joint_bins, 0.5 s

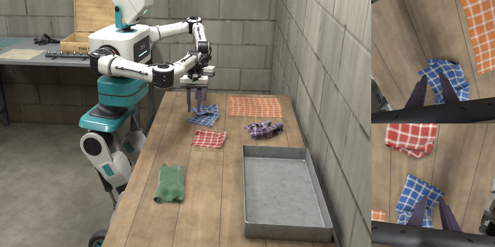R joints 87 16 -89 100 88 -89 -16, 400 1 64, -1 4 -100, -98 -18 0, 34. L joints 100 46 -104 118 95 -77 -21, 391 161 66, -1 -7 -100, 100 -2 -1, 34. Torso joints 333. Base. Camera 914 -1910 876, -25 88 -41, 96 28 0

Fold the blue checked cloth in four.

127 133 127 132 127 129 127 67 129 130 124 145 116 126 181 68 128 128 128 128
